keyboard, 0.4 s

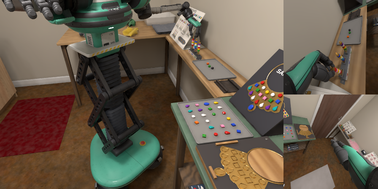R -226 71 418, 0 100 0, 70 0 -72, 30, tips 55 104 74, 27 143 97, 5 153 102, -18 145 97, -40 123 85. L 371 415 1389, 0 100 0, -77 0 64, 5, tips 13 -34 124, 21 -57 127, 4 -52 124, -13 -49 122, -28 -51 109. Base. Camera 1334, -2 55 84, 100 4 0

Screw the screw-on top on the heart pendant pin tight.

R> x1 L> s1 e24 x5 thumb 1 1 1 index 0 -1 0
